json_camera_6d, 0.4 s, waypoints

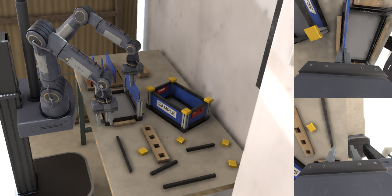R -192 114 1539, -5 84 55, -95 14 -30, 45. L -81 -79 1881, -4 84 55, -95 14 -29, 3. Base. Camera 1086, 4 -84 -54
{"right": {"position": [-0.192, 0.114, 1.539], "rotation": [0.322, 0.531, -0.784, -0.945, 0.137, -0.296], "gripper": 0.045}, "left": {"position": [-0.081, -0.079, 1.881], "rotation": [0.316, 0.528, -0.788, -0.948, 0.140, -0.286], "gripper": 0.003}, "base": [0.000, 0.000, 0.000]}

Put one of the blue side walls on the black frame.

{"right": {"position": [-0.192, 0.114, 1.539], "rotation": [0.322, 0.530, -0.784, -0.945, 0.137, -0.296], "gripper": 0.045}, "left": {"position": [-0.084, -0.035, 1.910], "rotation": [0.316, 0.527, -0.788, -0.948, 0.141, -0.286], "gripper": 0.000}, "base": [0.000, 0.000, 0.000]}
